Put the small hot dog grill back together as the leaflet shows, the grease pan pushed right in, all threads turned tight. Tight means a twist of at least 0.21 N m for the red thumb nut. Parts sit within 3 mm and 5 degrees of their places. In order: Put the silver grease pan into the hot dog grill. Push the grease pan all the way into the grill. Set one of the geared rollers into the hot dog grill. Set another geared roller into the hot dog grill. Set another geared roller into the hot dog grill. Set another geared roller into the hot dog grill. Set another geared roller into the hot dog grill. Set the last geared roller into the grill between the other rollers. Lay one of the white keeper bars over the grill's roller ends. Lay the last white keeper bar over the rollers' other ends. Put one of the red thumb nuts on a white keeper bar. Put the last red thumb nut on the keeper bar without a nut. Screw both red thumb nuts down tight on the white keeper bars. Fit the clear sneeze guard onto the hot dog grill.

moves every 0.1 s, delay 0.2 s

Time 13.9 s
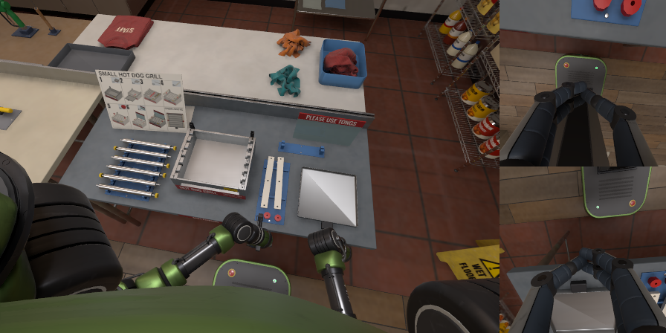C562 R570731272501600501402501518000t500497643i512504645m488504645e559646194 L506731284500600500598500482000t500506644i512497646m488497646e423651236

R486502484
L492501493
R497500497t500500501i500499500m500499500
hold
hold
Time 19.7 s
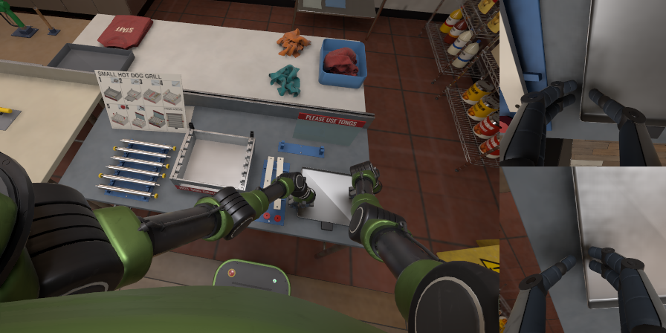C562 R623749339500600500402500520018t500482645i512516647m488516646e576642279 L555749330500600500598500481017t500518645i512483647m488482646e486639288

R499502498t500504500i500495500m500495500 Li500505500m500504500
Rt500504500i500496500m500496500 Lt500496500i500505500m500504500
Rt500504500i500496500m500496500 Li500505500m500504501
Rt500504500i500496500m500496500 Lt500497501i500500499m500504501
Rt500504501m500496501 Lt500497501i500500499m500505500
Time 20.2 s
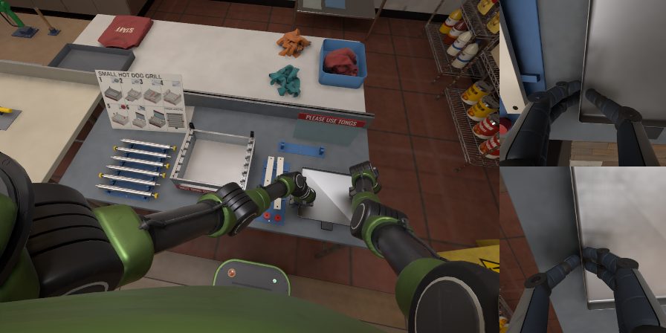C562 R623750340500600500402500520004t500488645i512509646m488509646e577640281 L556750330501600500598499481006t500512645i512490647m488489646e489637291

Rt500499500i500496501m500501501 Lt500496500m500501499
Rt500507496i500496498m500496498 Lt500495500
Rt500515492i500490495m500489495
Rt500521488i500485492m500484492 Lt500498499i500503499m500505498
R500500498m500485493 L496502498t500491495i500510496m500512495
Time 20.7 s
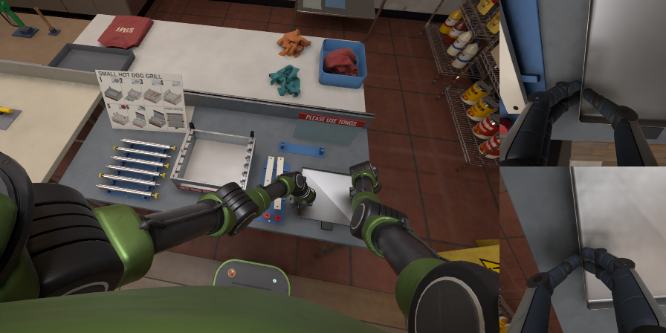C562 R623750340500600500402500520000t500491645i512507646m488507646e577640282 L556749331501600500598499481001t500508645i512489647m488490647e489637291

R499495498 L498496498t500484490i500516492m500518492
R499489498t500519490 L500489499t500482490i500516493m500518492
R499482499 L500482499
R498477499 L500477500
R497478498 L498477499
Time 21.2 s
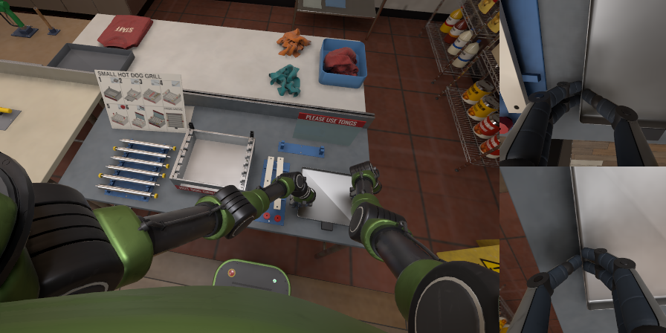C562 R623749339500600500402500520000t500492644i512506645m488506646e576642279 L555749330500600499598500481000t500506644i512492646m488492646e487639289

R497480499 L498479499
R498486499 L499485499
hold
hold
hold
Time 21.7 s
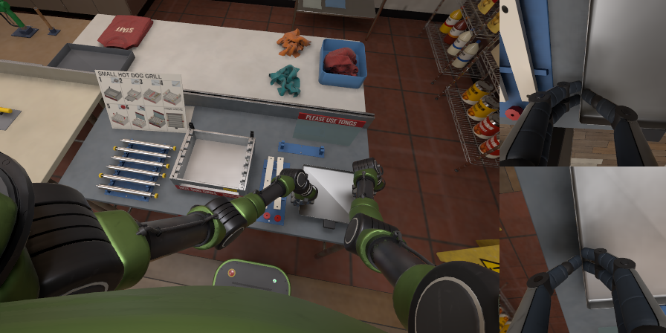C562 R623742339500600500402500520000t500492644i512506645m488506646e573645273 L555742330500600500598500481000t500506644i512492646m488492646e481644284

R498498499 L499498499
hold
R497496498 L498497498
R494489493 L495489494
R489481487 L490481487
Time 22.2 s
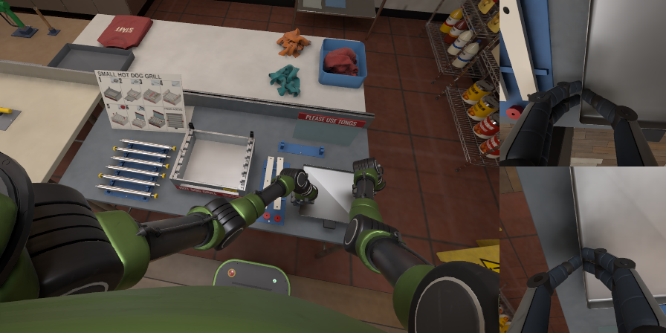C562 R623741339500600500402500520000t500492644i512506645m488506646e573646273 L555741330500600500598500481000t500506644i512492646m488492646e480644283

R480476477 L481476477
R471476468 L472476468
R462482461500499500500 L463481460
R457488457 L458487456
R454494455 L455493454500499500500
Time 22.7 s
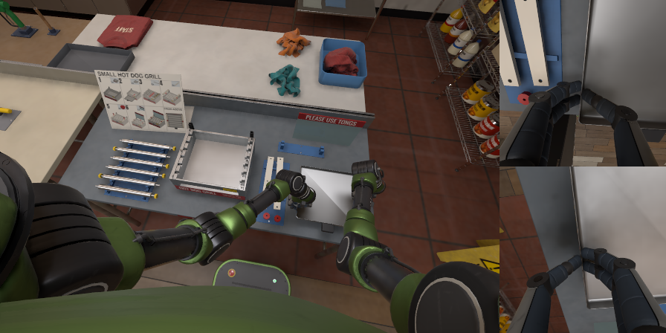C562 R617735333500600500402500520000t500492644i512506645m488506646e567650262 L549735323500600500598500480000t500506643i512492646m488492646e471650275

R453496454 L454496453
R453497454 L453497453
R452498453 L453497452
R452498453 L453497452
R452498453500499500500 L453497452
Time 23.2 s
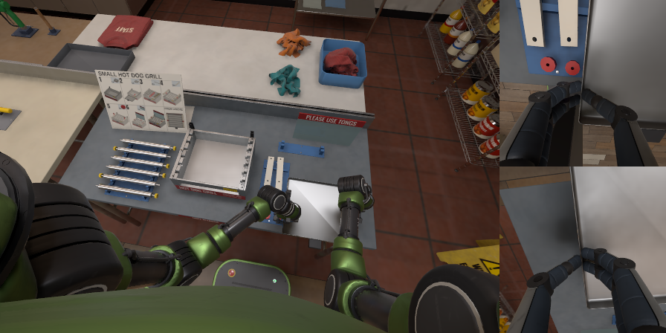C562 R600733317500600500402500519000t500492644i512506645m488506646e558655242 L533733307500600500598500481000t500506643i512492646m488492646e453655259

R453498453 L454497452500499500500t500484491i500516492
R453498453 L454497452
R453498453 L454497452
R453498453 L454497452
R454498455 L455497454
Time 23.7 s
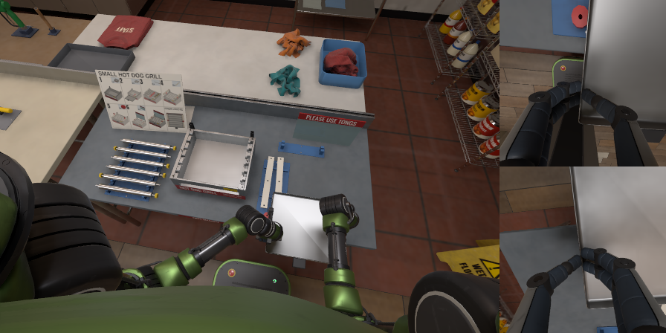C562 R583732300500600500402500518000t500491644i512506645m488506646e553655222 L515732290500600500598500482000t500506643i512492646m488492646e433654244

R457498457 L458497456
R464498464 L465498464
R473499472 L473498472
R484499483t500519490i500487494m500485492 L484498483
L492499491500499500500
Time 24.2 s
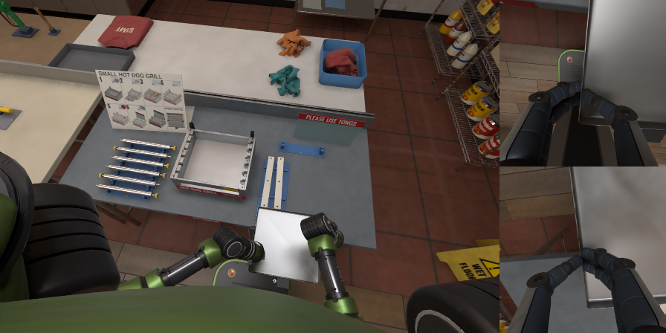C562 R567732284501600500402501518000t500491644i512506645m488506646e558651206 L499732274500600500598500482000t500506643i512492646m488492646e415648234

hold
hold
R499499500500499500500
hold
hold
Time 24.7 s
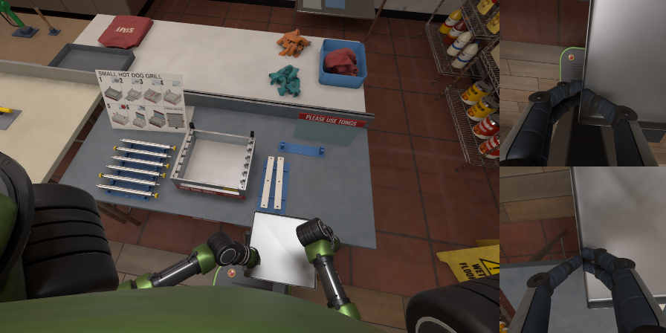C562 R564732281500600500402500518000t500492644i512506645m488506646e561650203 L496732270500600500598500483000t500506643i512492646m488492646e410646233

B500501500
B500506500
B501514500
B503525500
Lt500485492m500518491 B504535499
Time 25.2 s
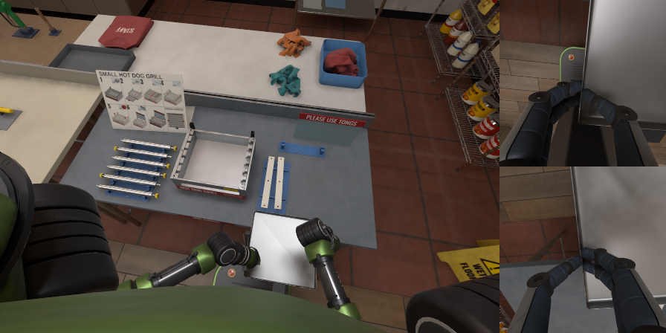C562 R563732281500600500401500517000t500491644i512506645m488506646e561650203 L496732271499600500598501483000t500506643i512492646m488492646e409646233

B505545499
L496499501500500499500 B505552499
B506558500
L500499500 B506563499
B506566499
